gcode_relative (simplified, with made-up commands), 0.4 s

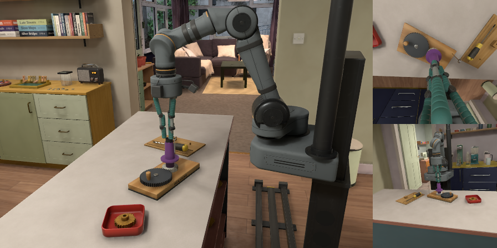R 413 256 157, 0 0 -100, 88 -47 0, 15. Base. Camera -56 1077 520, 42 -85 -33, -90 -43 -2

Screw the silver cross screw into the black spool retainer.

G91 G1 X-0.3 Y-0.8 Z-1.2 A0.4 B-0.2 C46.9 S14.5
